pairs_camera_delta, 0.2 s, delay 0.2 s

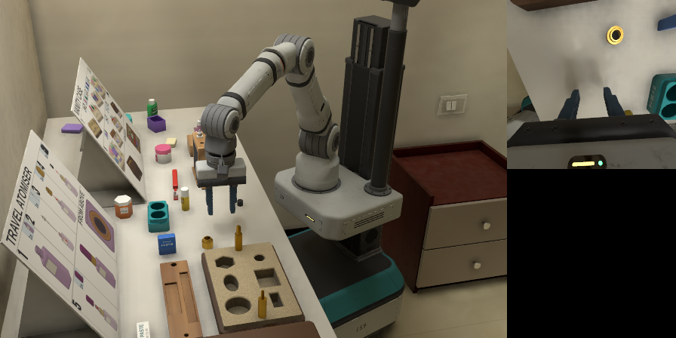R -76 93 1368, -1 88 47, -98 8 -17, 42. Camera 763, 1 -88 -47

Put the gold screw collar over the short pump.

position x=-4 y=+4 z=-15 rotation rx=-0.4 ry=-0.3 rz=-0.5
